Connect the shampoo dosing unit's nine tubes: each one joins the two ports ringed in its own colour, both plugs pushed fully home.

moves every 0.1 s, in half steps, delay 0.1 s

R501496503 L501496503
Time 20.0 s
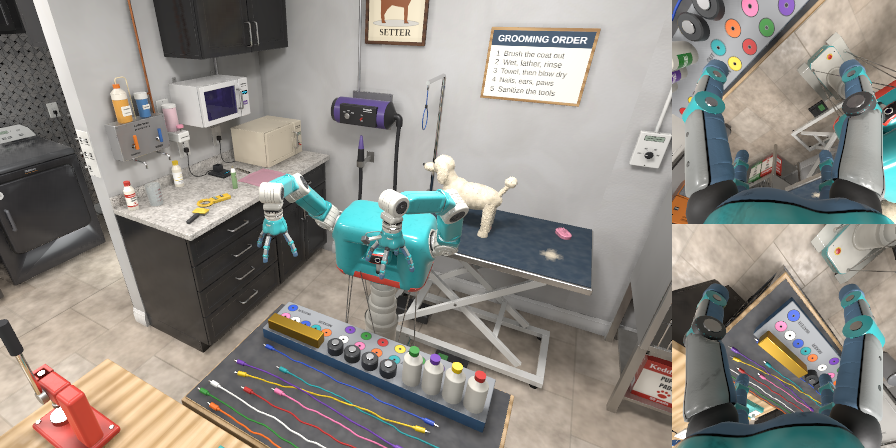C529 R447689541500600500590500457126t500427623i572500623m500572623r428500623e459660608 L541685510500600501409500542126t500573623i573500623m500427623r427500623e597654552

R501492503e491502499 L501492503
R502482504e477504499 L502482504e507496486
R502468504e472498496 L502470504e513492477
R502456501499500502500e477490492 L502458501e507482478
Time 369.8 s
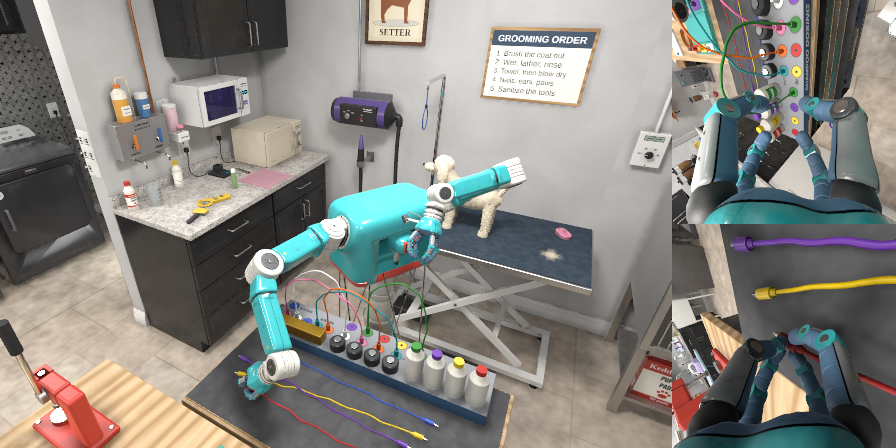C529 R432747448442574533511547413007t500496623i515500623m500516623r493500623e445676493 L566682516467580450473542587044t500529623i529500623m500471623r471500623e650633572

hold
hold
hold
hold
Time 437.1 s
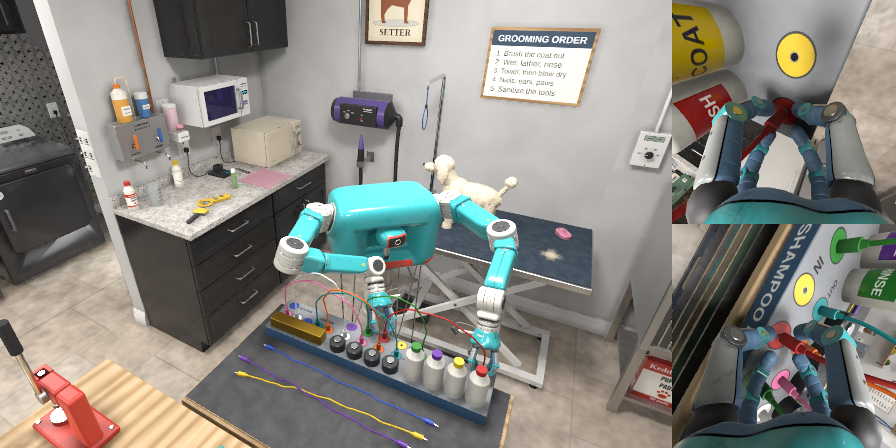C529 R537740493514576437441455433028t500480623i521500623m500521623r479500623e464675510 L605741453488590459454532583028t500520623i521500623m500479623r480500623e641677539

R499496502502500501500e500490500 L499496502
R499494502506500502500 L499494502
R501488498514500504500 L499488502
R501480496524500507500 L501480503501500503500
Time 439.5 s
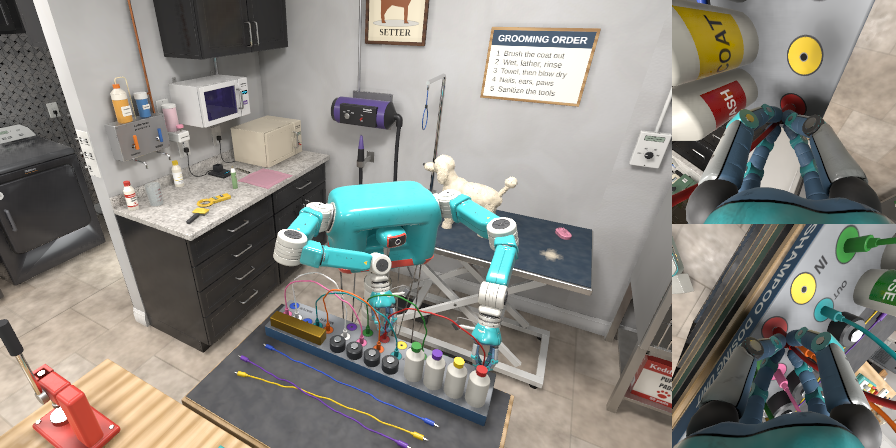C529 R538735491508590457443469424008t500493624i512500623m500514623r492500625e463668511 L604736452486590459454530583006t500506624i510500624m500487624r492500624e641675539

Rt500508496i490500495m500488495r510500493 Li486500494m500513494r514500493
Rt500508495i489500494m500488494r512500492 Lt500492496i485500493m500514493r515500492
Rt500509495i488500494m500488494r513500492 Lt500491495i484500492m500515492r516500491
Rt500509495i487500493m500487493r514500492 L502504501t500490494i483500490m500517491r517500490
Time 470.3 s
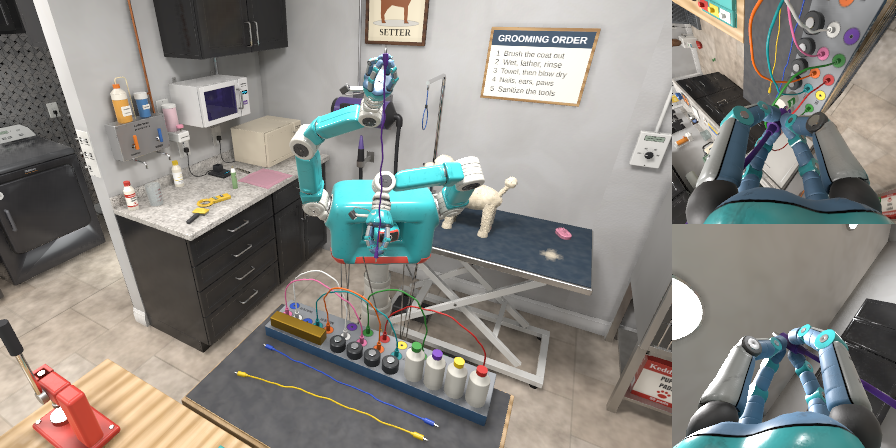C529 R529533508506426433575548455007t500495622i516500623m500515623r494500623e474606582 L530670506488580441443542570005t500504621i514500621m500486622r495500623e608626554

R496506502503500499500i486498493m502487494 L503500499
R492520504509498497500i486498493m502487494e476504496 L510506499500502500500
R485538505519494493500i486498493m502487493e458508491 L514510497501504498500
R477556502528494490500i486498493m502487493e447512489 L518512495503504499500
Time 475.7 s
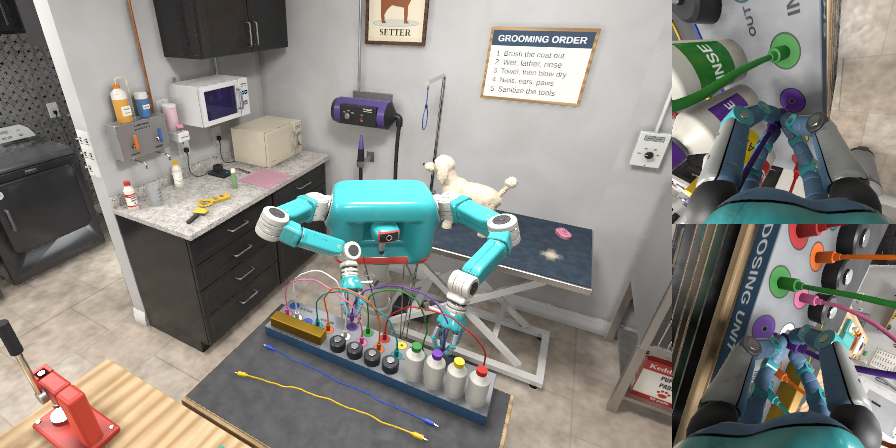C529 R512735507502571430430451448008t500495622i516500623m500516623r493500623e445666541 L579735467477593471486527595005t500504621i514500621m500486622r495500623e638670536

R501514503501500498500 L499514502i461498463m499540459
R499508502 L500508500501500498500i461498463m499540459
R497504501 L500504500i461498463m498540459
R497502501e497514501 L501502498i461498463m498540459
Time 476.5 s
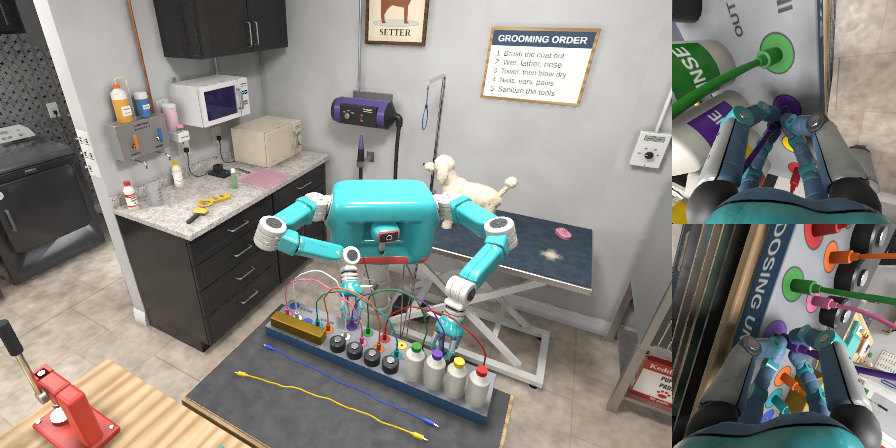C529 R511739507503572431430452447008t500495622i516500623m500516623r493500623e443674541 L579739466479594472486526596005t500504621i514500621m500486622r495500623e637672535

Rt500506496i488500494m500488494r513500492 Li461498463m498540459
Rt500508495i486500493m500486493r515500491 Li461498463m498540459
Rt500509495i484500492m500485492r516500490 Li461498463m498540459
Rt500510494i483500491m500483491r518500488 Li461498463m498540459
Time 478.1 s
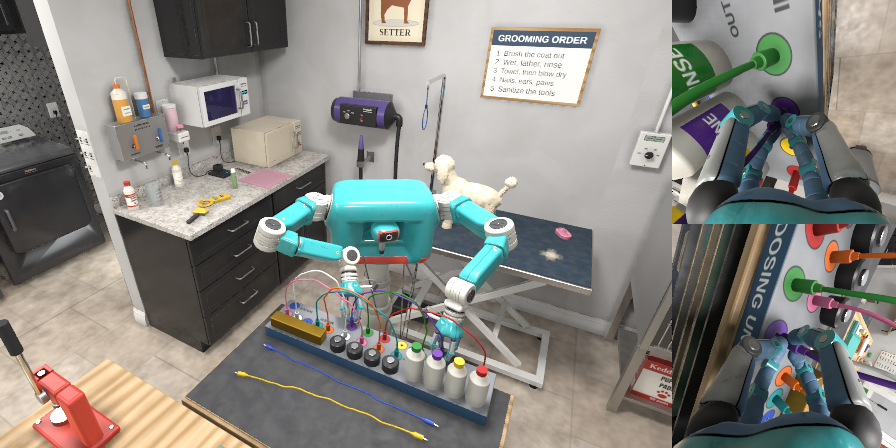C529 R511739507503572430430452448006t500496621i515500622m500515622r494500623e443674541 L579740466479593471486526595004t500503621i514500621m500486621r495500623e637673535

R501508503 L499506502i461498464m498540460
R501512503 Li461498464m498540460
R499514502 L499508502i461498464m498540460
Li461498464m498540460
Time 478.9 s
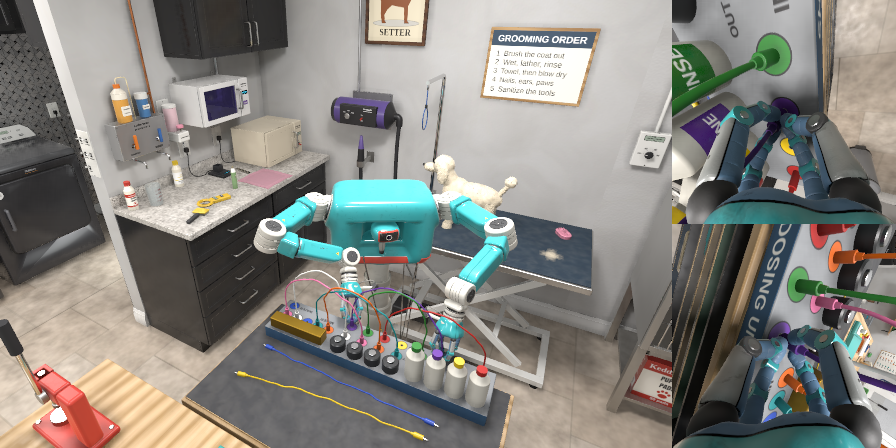C529 R512740507503572430430452448006t500496621i515500622m500515622r494500623e443675540 L579740467479594471486526596004t500504621i514500621m500486621r495500623e637673535

Li461498463m498540459
Li461498463m498540459
Li461498464m498540460
Li461498464m498540460
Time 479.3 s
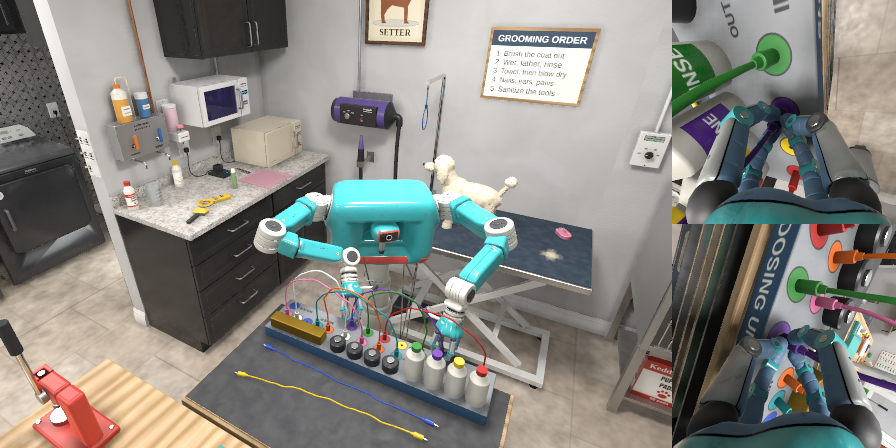C529 R512740507503572430430452448006t500496621i515500622m500515622r494500623e443675540 L579740467479594472486526596004t500504621i514500621m500486621r495500623e637673535

Rt500509494m500482490r519500487 Lt500478481i468498475m498534472r535500466
Rt500504496i487500493m500487493r512500491 Lt500492495i487499494m499514493r515500491
Rt500492500i498500498m500497498r497500497 Lt500501500i501500500m500499500r499500500
Rt500485502i505500501m500505501r487500500 Lt500502500i502500500m500498500r498500500
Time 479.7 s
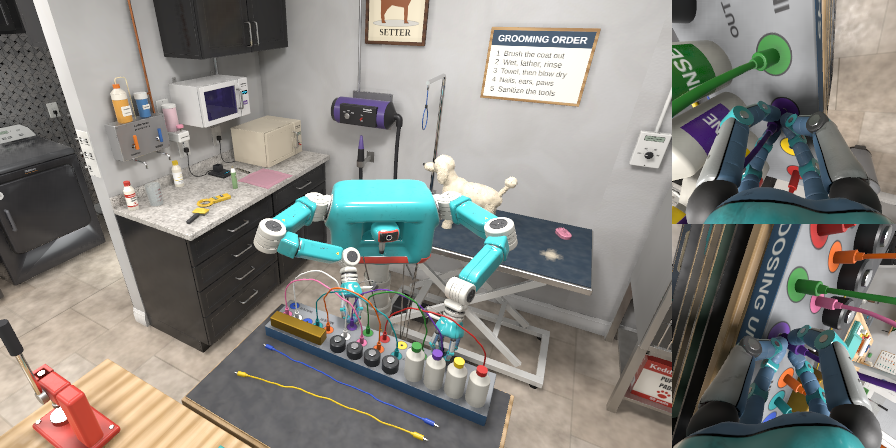C529 R512740507503572430430452448007t500495621i515500622m500515622r494500623e443675540 L579740467479594472486526596007t500505621i515500622m500485622r494500623e637672535

Rt500485502i506500501m500505501r486500501 Lt500502499i502500499m500498499r497500499
Rt500490502i505500501m500505501 Lt500503499i503500499m500497499r497500499
Lt500511500i509500500m500491500r488500499
Ri501500500m500501500 Lt500511501i511500501m500489501
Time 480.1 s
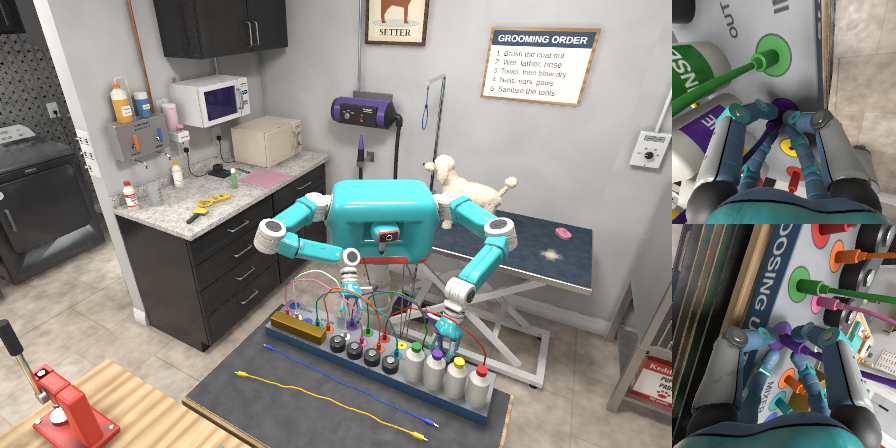C529 R511741507503572431430452447026t500481622i521500623m500520623r482500623e443675540 L579741467479594472486526596014t500509621i518500621m500482621r491500623e637673535

Rt500497501r497500501 Lt500509502i506500502m500494502
Lt500505501i500500501m500500501
Rr497500501 Li495500501m500505501
Rt500497501 Li495500500
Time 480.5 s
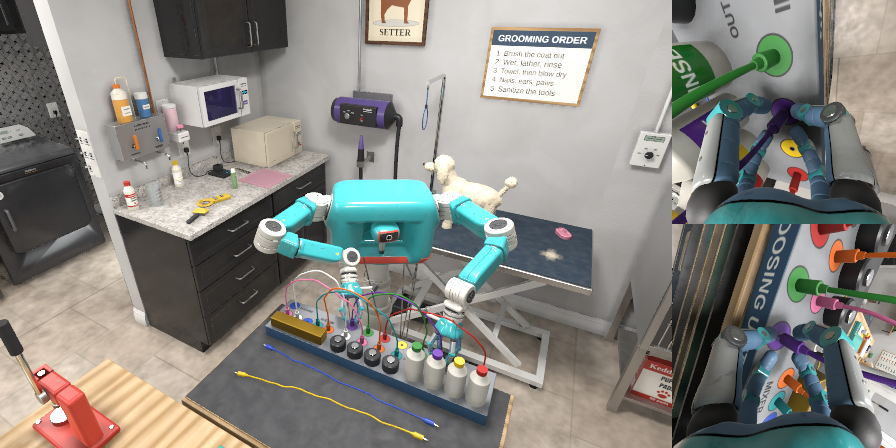C529 R512740507503572431430452447027t500480623i521500623m500521623r481500623e443675540 L579741467479594472486526596031t500520623i525500623m500475623r480500623e637673535

Rr497500501
Rr497500501 Lm500502500
R499498502t500497501
R499496502503500499500r497500501
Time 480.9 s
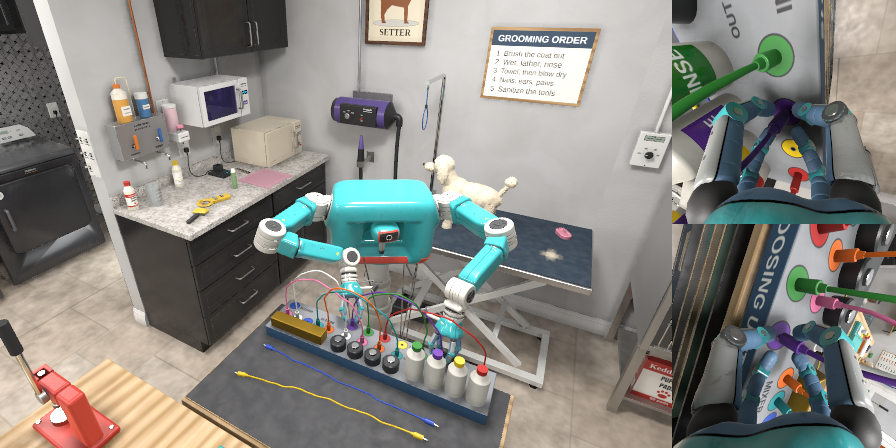C529 R512740507503572431430452447028t500480623i521500623m500521623r480500623e443675540 L579741467479594472486526596028t500520623i521500623m500479623r480500623e637673535

R500494500509500501500r497500501 L502494501
R499486497522500503500 L501486503499500502500
R501476496534500503500r499500500 L501478503
R501474496536500504500t500501500r501500500 L501478503501500503500
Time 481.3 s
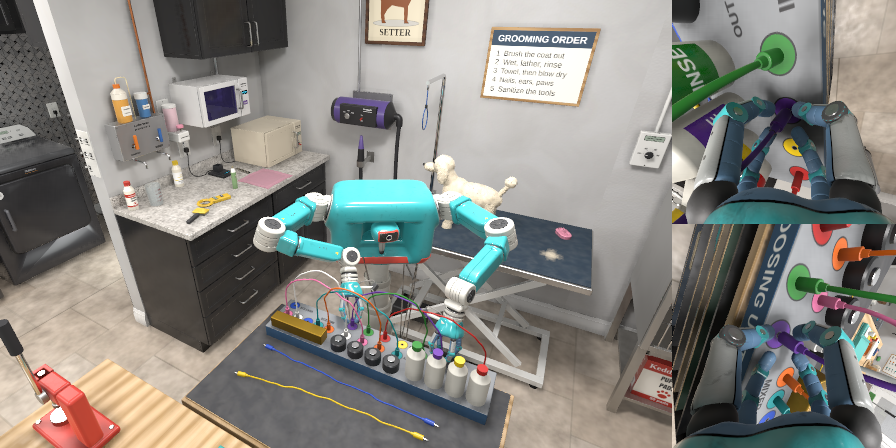C529 R511739507502580440430458442030t500477624i521500623m500521623r478500624e442670541 L579739467478593472486526596028t500520623i521500623m500479623r480500623e638672535

R501476496531500504500 L501482503
R501484498519498500500e505478503 L501488503
R502494501t500501500e502490501
hold
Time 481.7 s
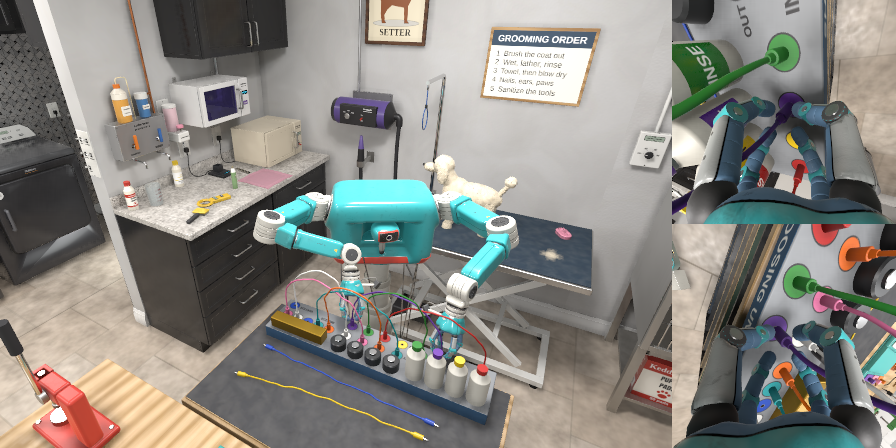C529 R512735506501590456431469434029t500479624i521500623m500521623r478500624e443666542 L579736467477593472486525596028t500520623i521500623m500479623r480500623e638671535

hold
hold
hold
hold
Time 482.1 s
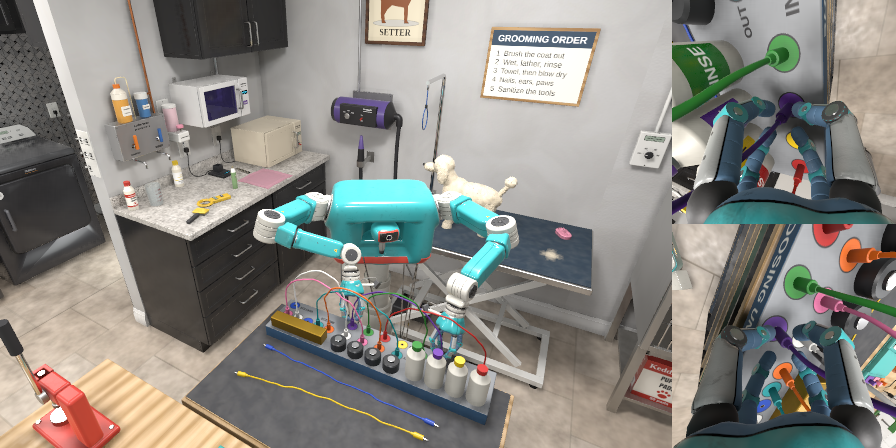C529 R512735506501590456431469434029t500479624i521500623m500521623r479500624e443666542 L579736467477593472486525596028t500520623i521500623m500479623r480500623e638671535

R499498504
hold
R499498502
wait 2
Rt500506500i495500500m500495500r506500500 Lt500496501i495500500m500505500r504500501
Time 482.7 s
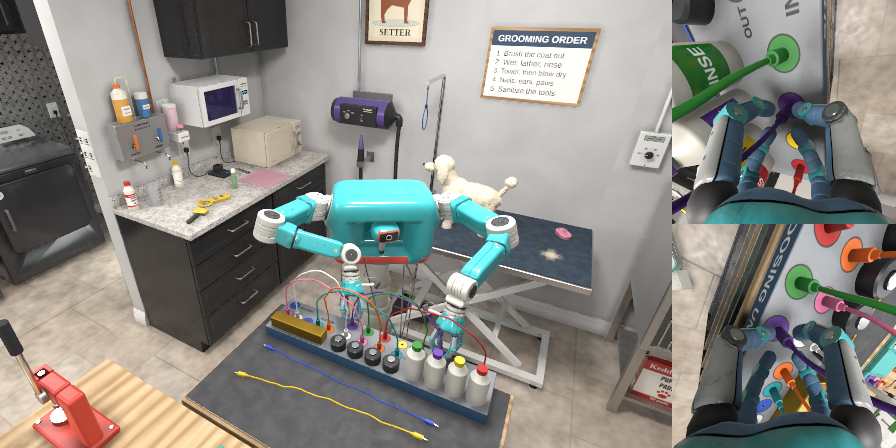C529 R512736506501590456431469434029t500479624i521500623m500521623r479500624e443666542 L579736467477593472486525596028t500520623i521500623m500479623r480500623e638671535

R502496504 L502500501
Rt500506500i495500500m500495500r507500500 Lt500496500i495500500m500505500r505500500
Rt500506500i494500500m500494500r507500500 L501500503t500494500i495500500m500506500r506500500
R502496501t500506500i494500500m500495500r507500500 Lt500494500i495500500m500506500r506500500
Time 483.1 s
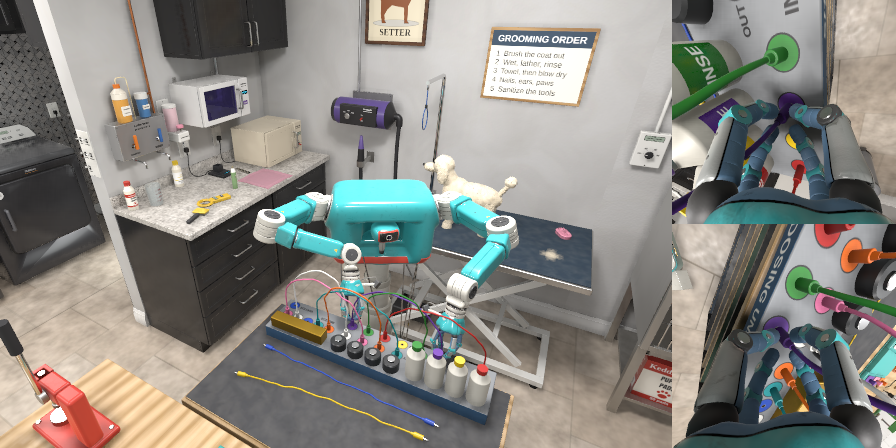C529 R512735507501590456431469434017t500486624i516500623m500516623r485500624e443666542 L579737467477593472486525596018t500515623i516500623m500484623r485500623e638671535

Rt500506500i494500500m500494500r507500499 Lt500495500i495500500m500506500r506500500
Rt500506500i494500500m500494500r507500499 Lt500494500i494500500m500506500r506500500
Rt500506499i499500499m500499499r507500499 Lt500494499i499500499m500501499r506500499
Rt500506499r506500499 Li500500499r506500499
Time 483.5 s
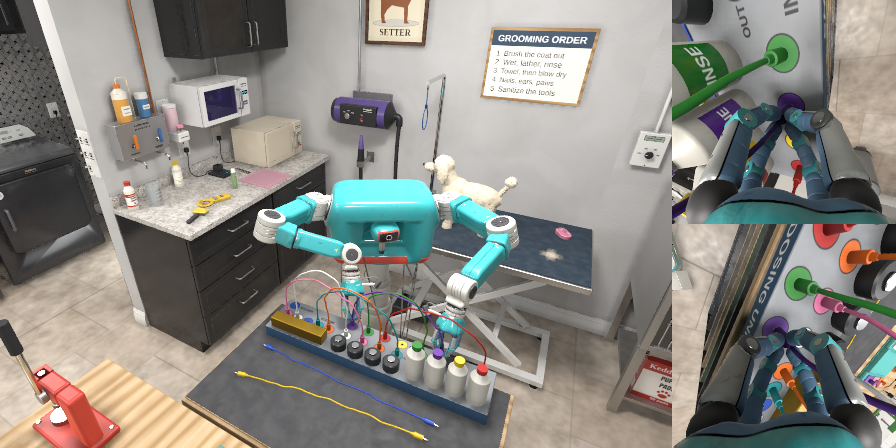C529 R512735507501590456431469434007t500492624i512500624m500513625r492500624e443666542 L579737467477593472486525596008t500509624i513500624m500488624r491500624e638671535

Rt500503498i496500498m500496498r505500499 Lt500500499
Rt500509495i486500494m500485494r512500493 Lt500493496i487500494m500514494r510500494
Rt500507495i487500494m500487494r510500493 Lt500488493i479500489m500521489r517500489
Rt500508496i487500494m500486494r511500493 Lt500486492i478500488m500521488r519500487
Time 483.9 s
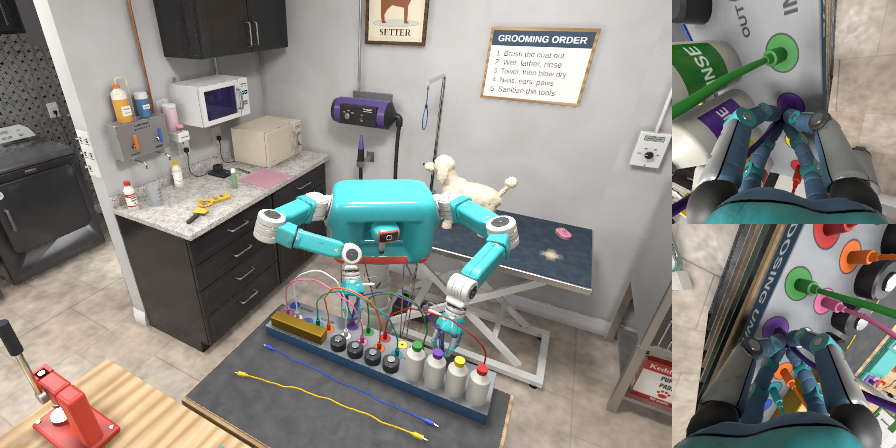C529 R512735507501590456431469434004t500494623i511500624m500512624r493500624e443666542 L580737467477593472486525596004t500507623i512500623m500490623r493500623e638671535

Rt500508495i486500492m500486492r512500492 Lm500520488r518500488
Rt500509495i485500492m500484492r513500492
Rt500510494i484500491m500483491r514500491 Lt500486492i477500486m500523486r520500486
Rt500511494i482500490m500482490r515500491 L501504503t500485490i475500483m500525483r522500484
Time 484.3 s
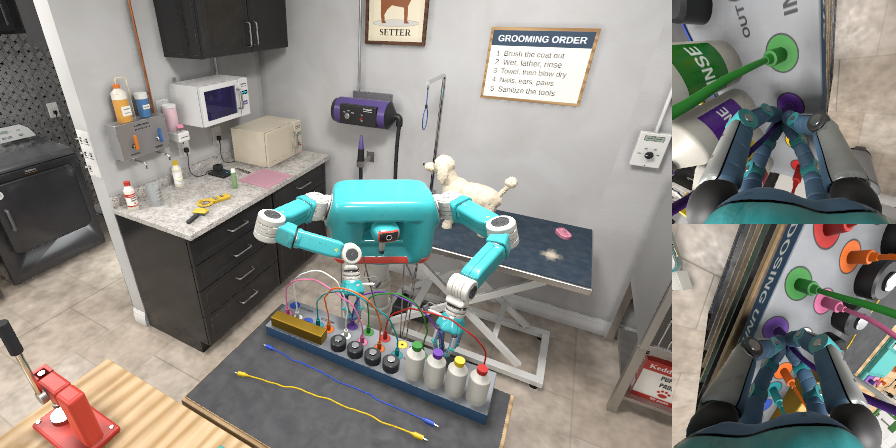C529 R512735507501590456431469434003t500495623i511500624m500511624r494500623e443666542 L580737467477593472486525596003t500506622i512500623m500490623r494500622e638671535

Rt500511493i481500489m500481489r516500490 L501510506t500485490i474500483
Rt500512493i480500488m500480488r518500489 L501522506t500483488i472500480m500528480r525500481
R500500500t500512492i479500487m500479487r519500487 L499532504t500481486i469500477m500531476r527500478
R500508500t500513491i478500486m500478486r520500486 L501532503i469500476m500531475r528500477
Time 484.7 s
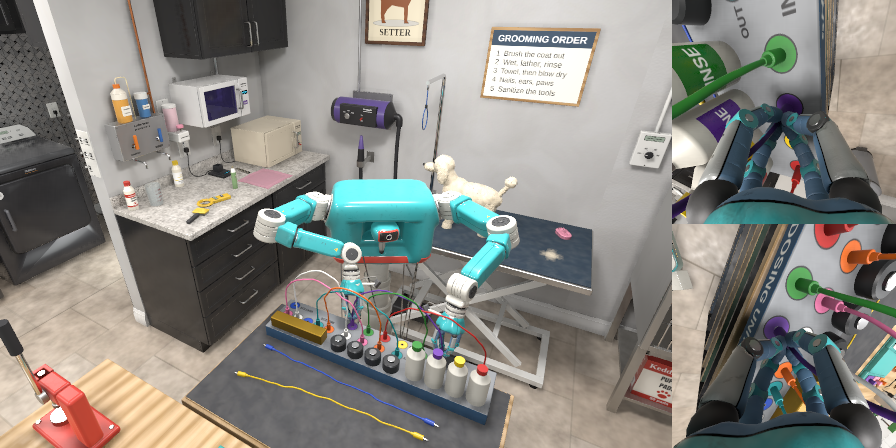C529 R512735507501590456431469434002t500495622i510500623m500511624r494500623e443666542 L580737467477593470486527595002t500505621i511500623m500490623r494500622e639671535

R499516497t500514491i477500485m500477485r521500485 L501528503
R499526497t500514491i476500484m500476484r522500485 L501522503
R499534497t500515490i475500483m500475483r523500483 L499516502
R498534499i474500482m500474482r524500483 L499512502
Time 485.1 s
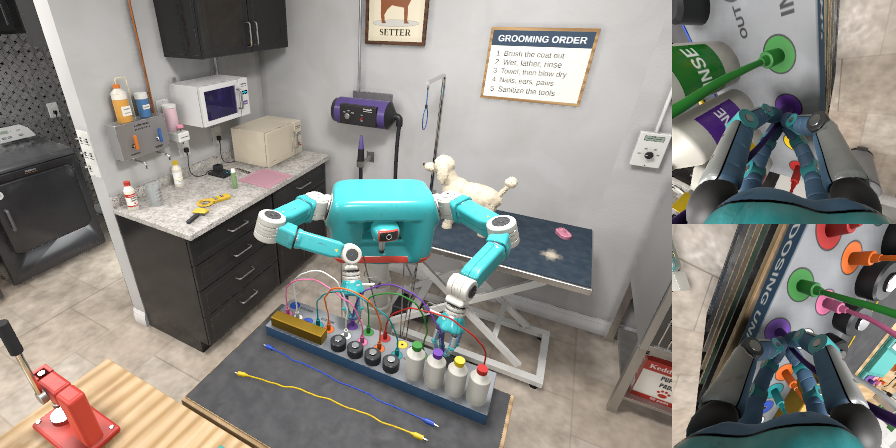C529 R512736507502589454431468435001t500497622i510500623m500511624r494500623e443667541 L580737468477593470486527595001t500504621i511500623m500490623r494500622e639671535

Rt500516489i473500481m500472481r525500481 L499506502503500499500
R497518501i472500480m500471479r527500480
R497512501t500516488i471500479m500470478r527500479
R497508501t500517488i470500478m500469477r528500478
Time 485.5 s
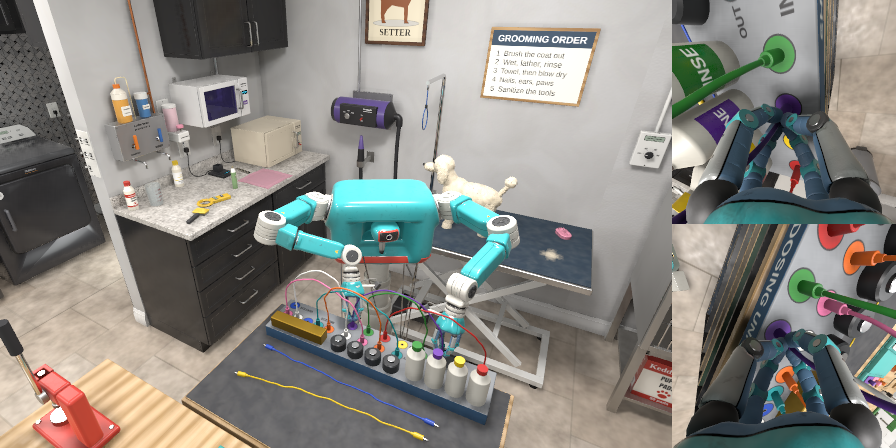C529 R512737507502589455431468435001t500497621i510500623m500511624r494500623e443668541 L580737468477593471486527595001t500504621i511500623m500490623r494500622e639671536

R497504501t500518487i469500476m500468476r529500476
R497502501t500518486m500468475
Rr530500476
L499506502
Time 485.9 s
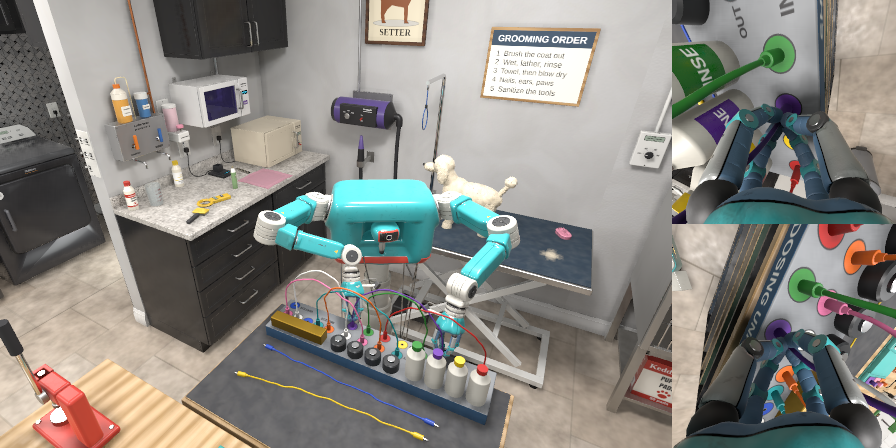C529 R512737507502590456431469434000t500497621i509500623m500511623r494500623e443668541 L580737468477593471486526595001t500504621i511500623m500490623r494500622e639671536

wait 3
L501508503t500480484i466500472m500534471r531500472
L501518503t500479484i465500471m500535470r532500471
L501530503i465500470m500535469
L501532503
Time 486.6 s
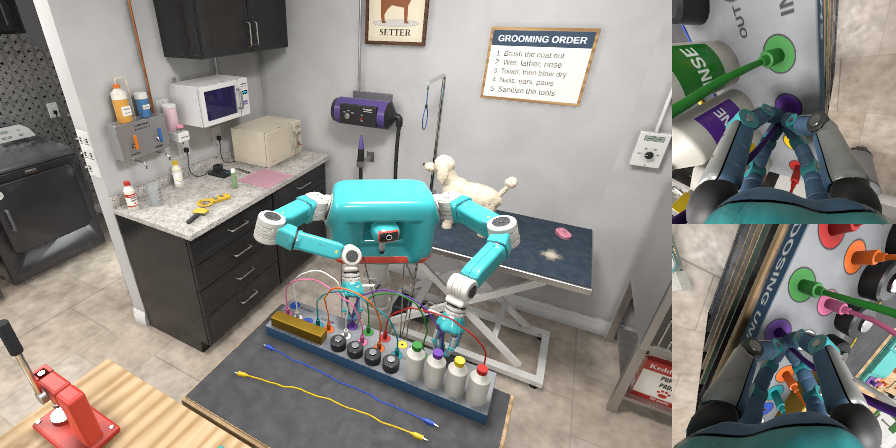C529 R512737507502590456431469435000t500497621i509500623m500511623r494500623e443668541 L580737468477593470486527595001t500504621i511500623m500490623r494500622e640671536

hold
L501524503
L501518503
L501512503
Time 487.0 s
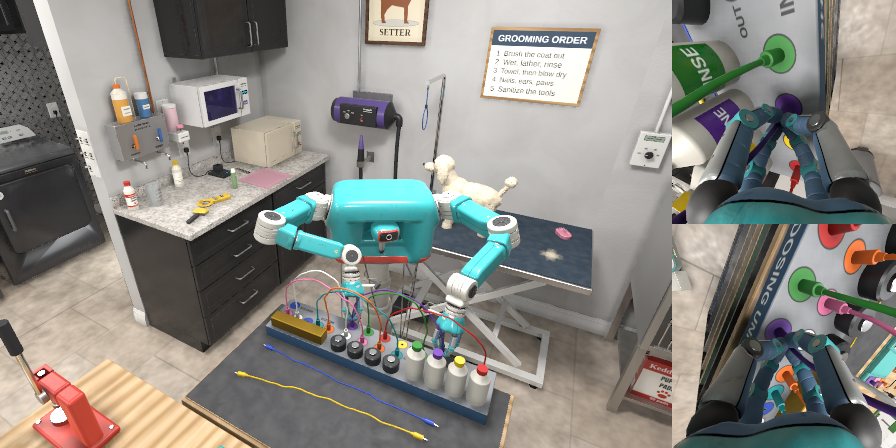C529 R512737507502590456431469435000t500497621i509500623m500511623r494500623e443668541 L580737468477593470486527595001t500504621i511500623m500490623r494500622e640671536

L501506503
hold
hold
hold
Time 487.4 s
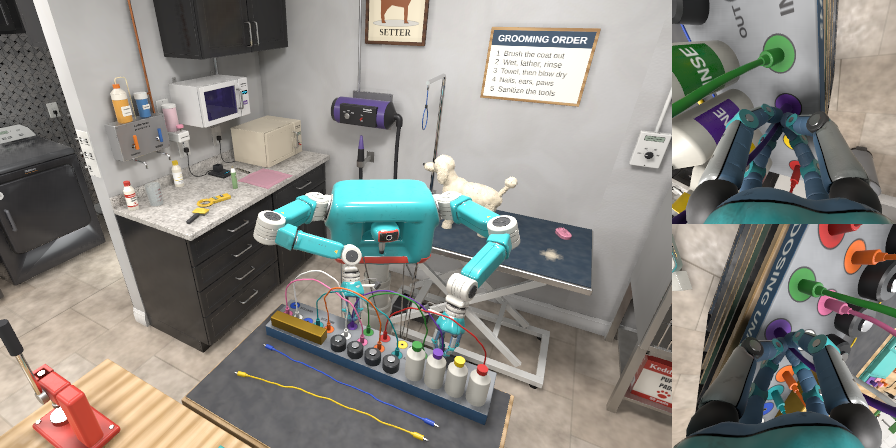C529 R512737507502590456431469434000t500497621i509500623m500511623r494500623e443667541 L580737468477593471486527595001t500504621i511500623m500490623r494500622e639671536

L501506506
L501508506t500477480i462500465m500538464r535500465
L501520506t500476480i462500464m500539463
L501532506r535500464
L501536506
L502534504
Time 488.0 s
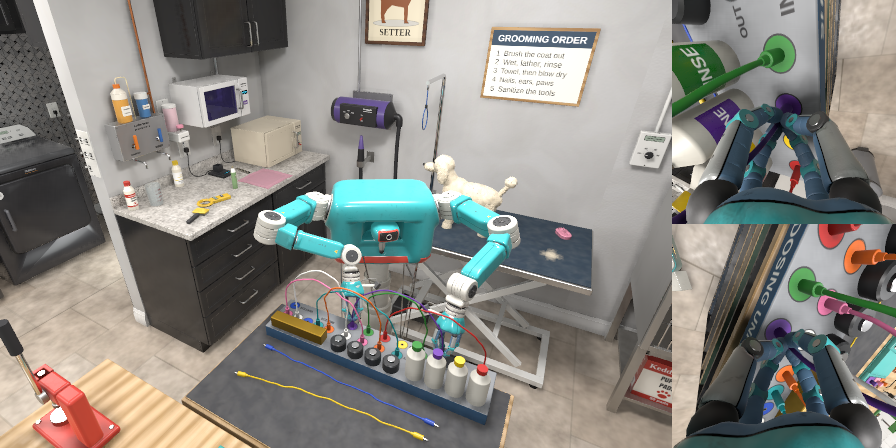C529 R512737507502590456431469435000t500497621i509500623m500511623r494500623e443668541 L580737468477592469485528595001t500504621i511500623m500490623r494500622e640672536

L502526504e496504499
L501518506
L501512506
L501506506
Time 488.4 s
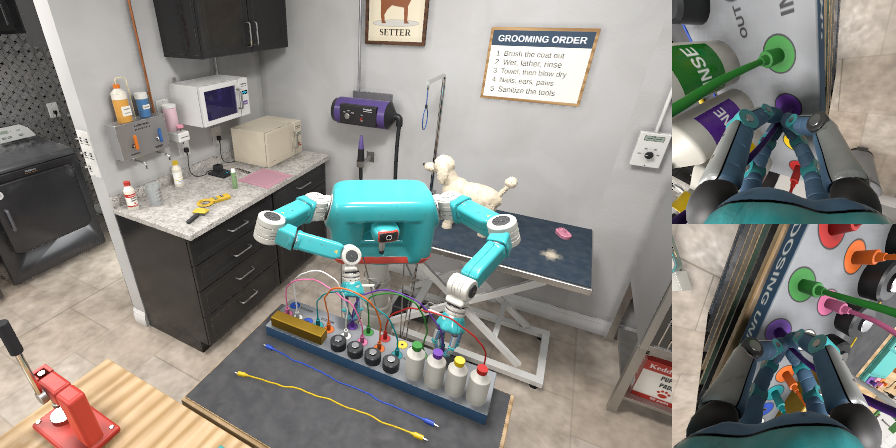C529 R512737507502590456431469434000t500497621i509500623m500511623r494500623e443668541 L580737468477593470486527595001t500504621i511500623m500490623r494500622e640670536

hold
Lm500539462
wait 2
L501506506t500474476i459500458m500541457r538500459
L502508504t500473476m500541456r538500458
L502522504i459500457
L501536506
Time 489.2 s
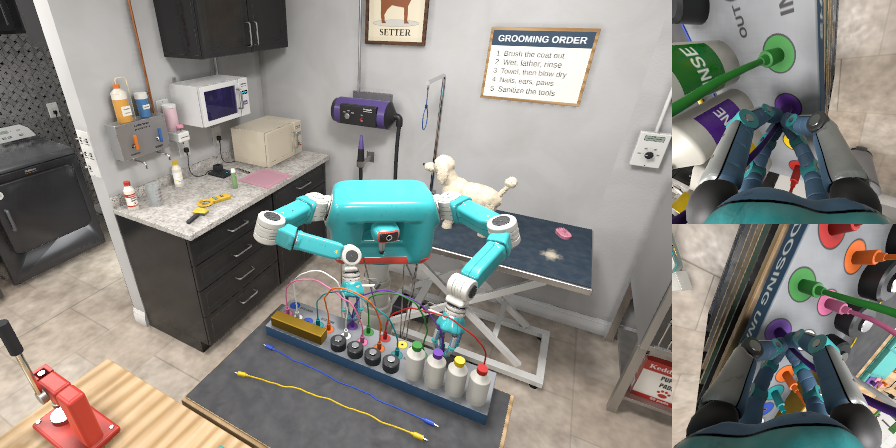C529 R512737507502590456431469434000t500497621i509500623m500511623r494500623e443668541 L580737468477593470486527595001t500504621i511500623m500490623r494500622e639670536

L502538504
L502536504
L502528504
L502518504
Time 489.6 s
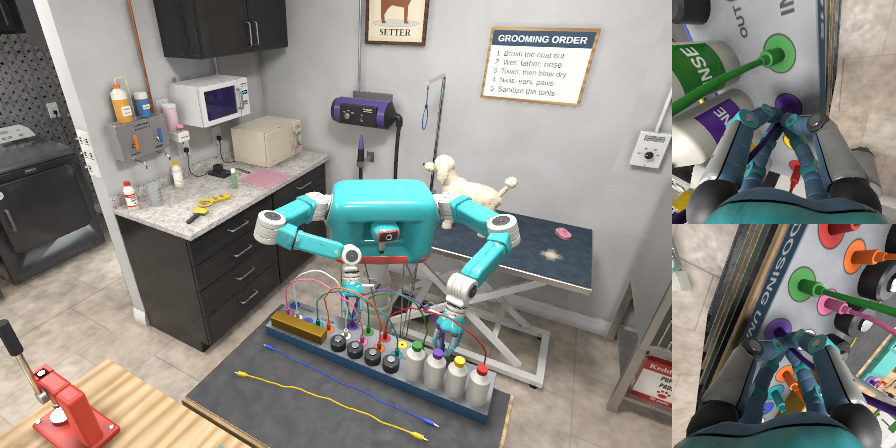C529 R512737507502590456431469435000t500497621i509500623m500511623r494500623e443668541 L580737468477592469485528595001t500504621i511500623m500490623r494500622e640671536

L502512504
L501508506
L501506506
hold
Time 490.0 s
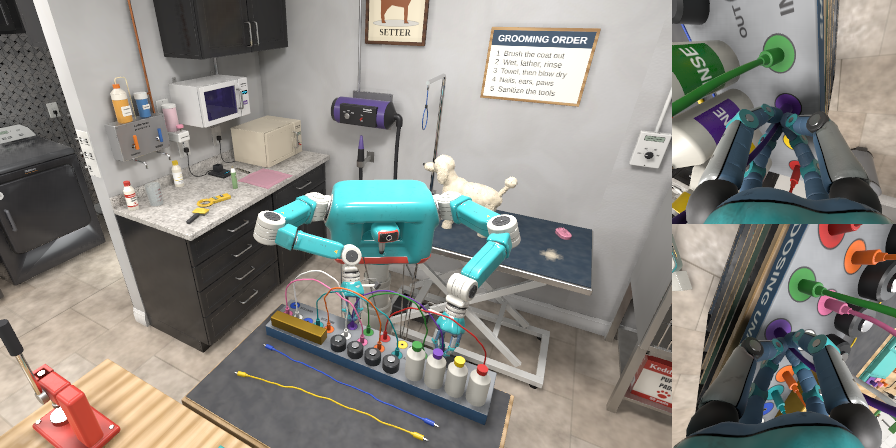C529 R512737507502590456431469434000t500497621i509500623m500511623r494500623e443668541 L580737468477593471486527595001t500504621i511500623m500490623r494500622e639670536

hold
L501502503t500476479i462500462m500539461r535500463
L501498503t500491491i477500482m500523481r519500483
Lt500510500i501500497m500498497r494500498
Lt500517502i511500500m500488500r484500501
Li512500501m500486501
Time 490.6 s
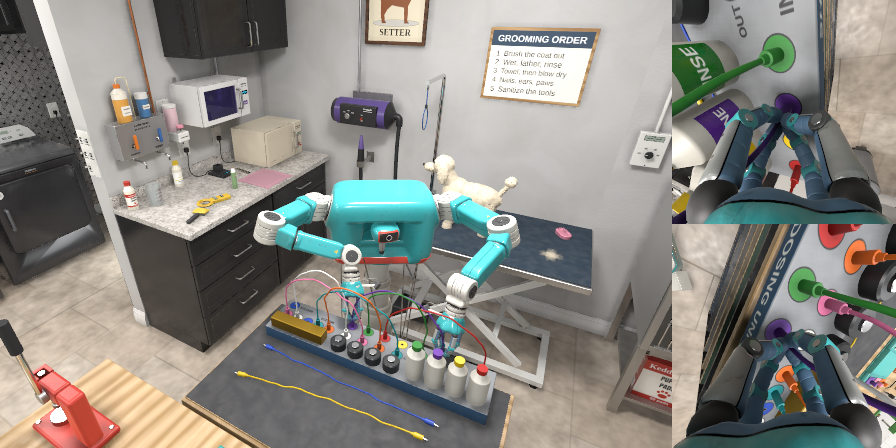C529 R512737507502590456431469434000t500497621i509500623m500511623r494500623e443668542 L580738468477593471486526596006t500508620i512500622m500489622r493500620e639671536

Lt500510503i512500501m500487501r488500503
Li505500501m500495501
Li501500500
Lm500502500
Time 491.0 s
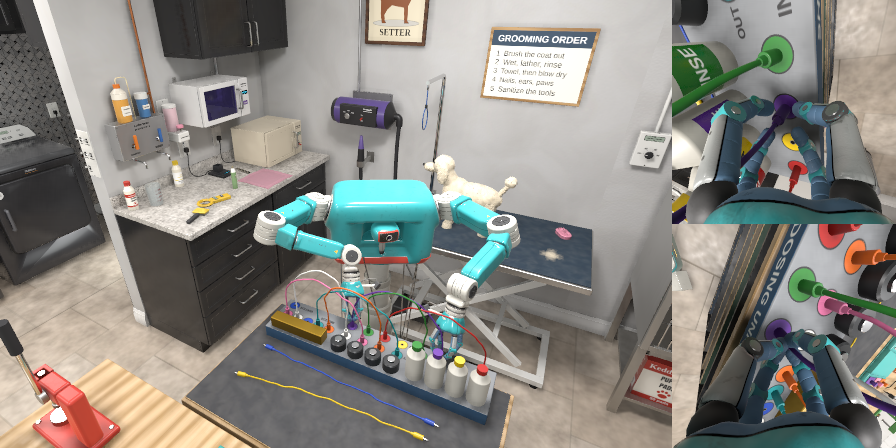C529 R512737507502590456431469434000t500497621i509500623m500511623r494500623e443668541 L580737468477593471486526596031t500522624i523500623m500478623r479500623e639671536

hold
Li499500500
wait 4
Lt500494500i495500500m500505500r505500500
L498496499
Lt500494500i495500500m500505500r505500500
L498496499t500494500i495500500m500505500r505500500
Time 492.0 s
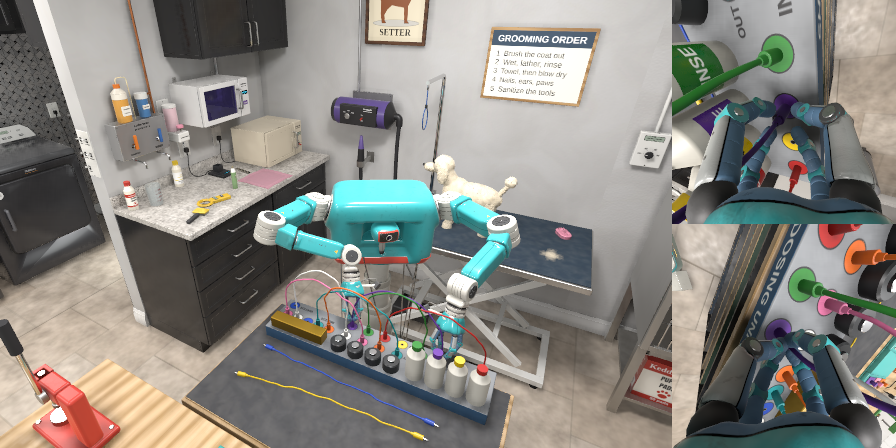C529 R512737507502590456431469434000t500497621i509500623m500511623r494500623e443668541 L580737468477593471486526596022t500517624i519500623m500482623r482500623e639671536

Lt500494500i495500500m500505500r505500500
Lt500494500i495500500m500505500r505500500
Lt500494500i495500500m500505500r505500500
Lt500494500i495500500m500505500r506500500
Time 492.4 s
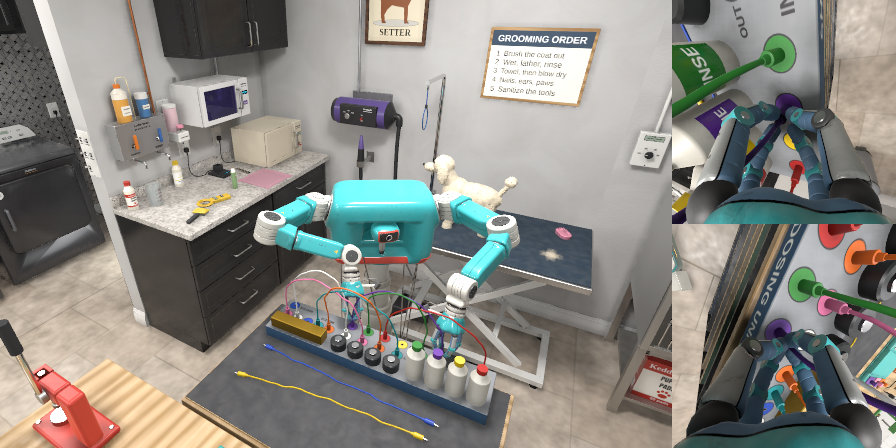C529 R512737507502590456431469434000t500497621i509500623m500511623r494500623e443668541 L580737467477593471486526596010t500510624i514500623m500487623r487500623e639671536

Lt500497500i499500500m500502500r506500500
Lt500500499m500501499r506500500
L500498500r506500500
Lt500492496i491500496m500509496r507500496
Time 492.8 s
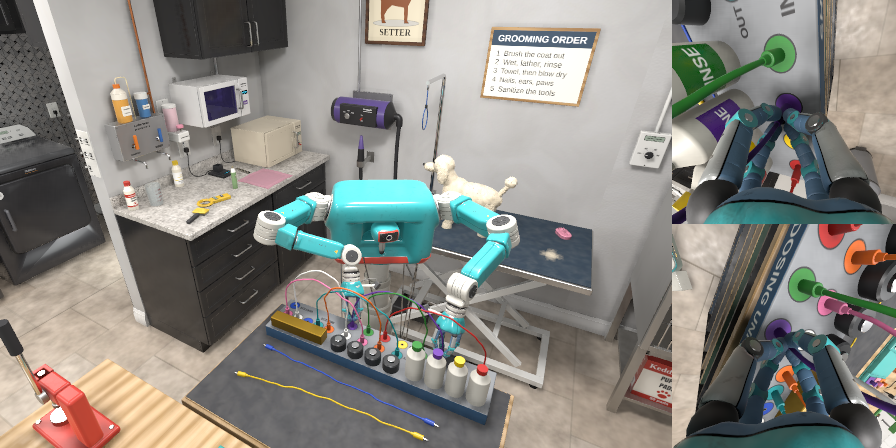C529 R512737507502590456431469434000t500497621i509500623m500511623r494500623e443668541 L580737468477593471486526596008t500509624i513500624m500487624r492500624e639670536

Lt500485493i481500490m500519490r516500489
Lt500480488i473500482m500526483r524500481
Lt500480487i472500481m500526482r525500480
Lt500483489i476500484m500523484r521500484
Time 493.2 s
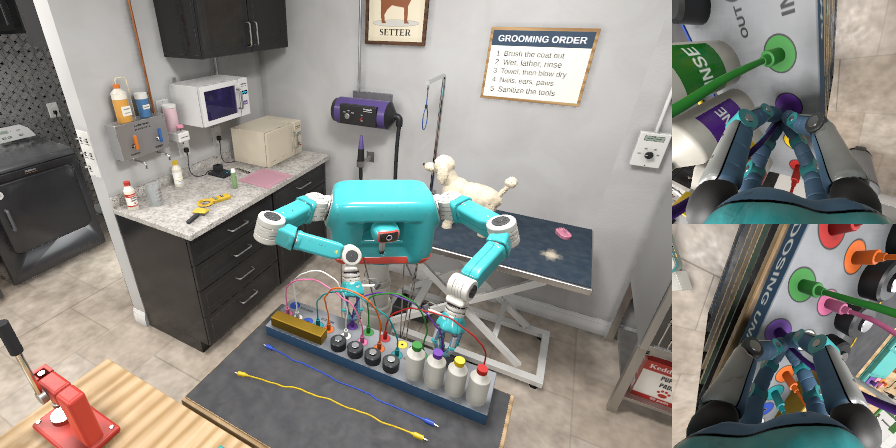C529 R512737507502590456431469434000t500497621i509500623m500511623r494500623e443668541 L580737467477593472486526596003t500506623i511500623m500489623r495500623e639670536

L498504499t500479485i471500478m500529478r526500479
L498508499t500477483i467500474m500533474r529500475
L498518499t500475480i465500470m500535470r532500470
L497528498
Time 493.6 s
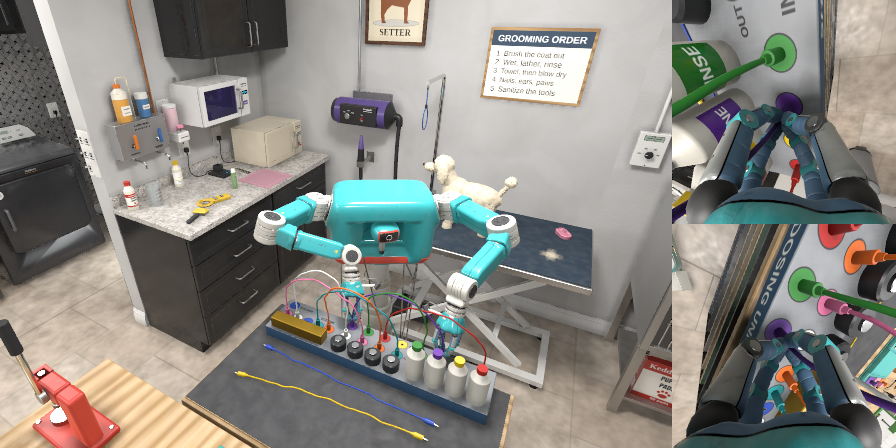C529 R512737507502590456431469435000t500497621i509500623m500511623r494500623e443668541 L580737467477593471486526595001t500504622i511500623m500490623r494500622e639671536

L496534499
L497536501
L498536499
L497534498r532500471
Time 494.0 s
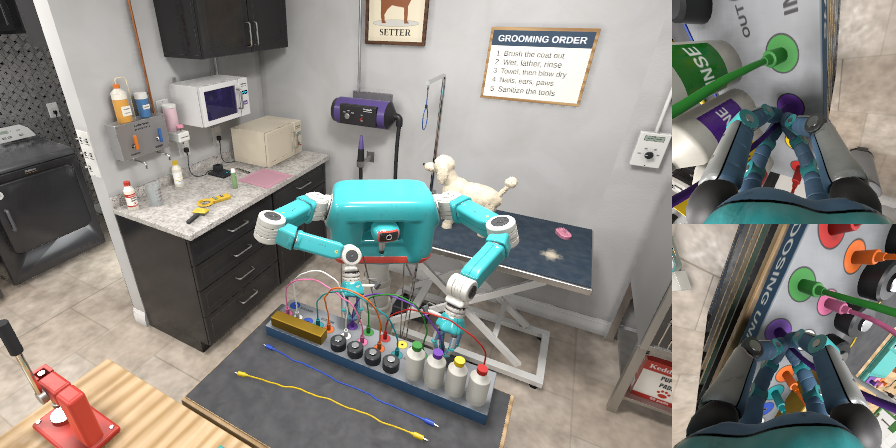C529 R512737507502590456431469435000t500497621i509500623m500511623r494500623e443668541 L580738467477593470486527595001t500504622i511500623m500489623r494500622e638672535

L497520498
L498512499
L497506501
L499502502
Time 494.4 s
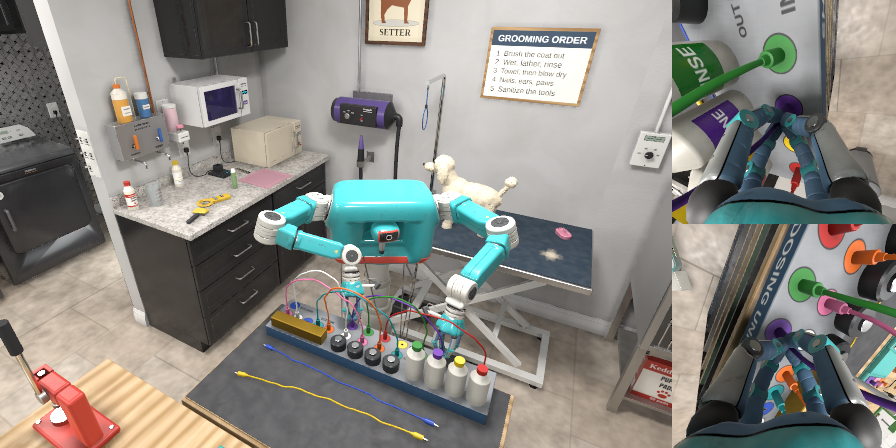C529 R512737507502590456431469435000t500497621i509500623m500511623r494500623e443668541 L580738467477593471486526595001t500504622i511500623m500489623r494500622e638672535

hold
hold
hold
hold
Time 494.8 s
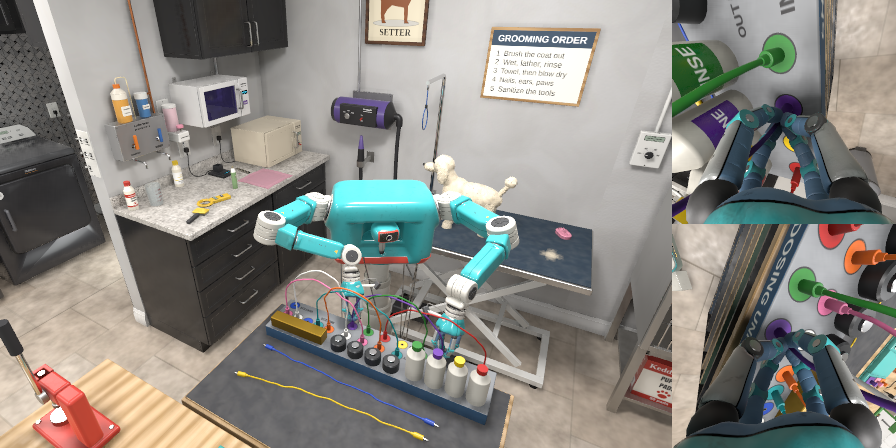C529 R512737507502590456431469434000t500497621i509500623m500511623r494500623e443668541 L580738467478593471486526596001t500504622i511500623m500489623r494500622e638671535

hold
R501502503t500516488i472500478m500470478r527500478 L499500502t500480484i468500473m500533473r529500474
R501500503t500504495i485500489m500484488r513500489 Lt500495494i484500487m500517487r513500489
Rt500487501i505500498m500503498r493500499 Lt500516500i507500498m500493498r488500499
R501498506t500481502i513500500m500512500r484500501 Lt500524502i518500500m500482500r478500501
Ri514500501m500513501 Lt500522503i520500501m500479501r478500503
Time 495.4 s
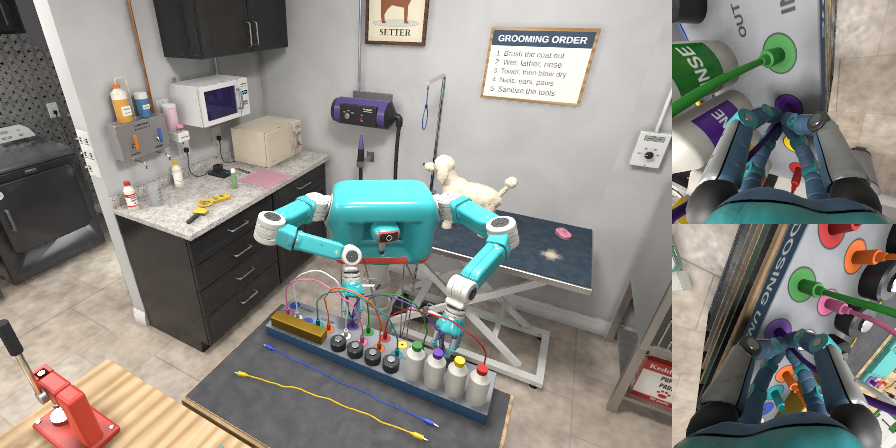C529 R512737507501590456431469434008t500491621i512500622m500513622r492500621e443668541 L580739467478593472486526596009t500510621i513500622m500488622r491500620e638672535

R501496503i512500502m500512501
Ri505500500m500505500 L501496503t500505500i506500500m500493500
R499496504i501500500m500501500 L502496504i501500500m500499500r497500500
R499488516t500499500i499500500m500498500 L508488513
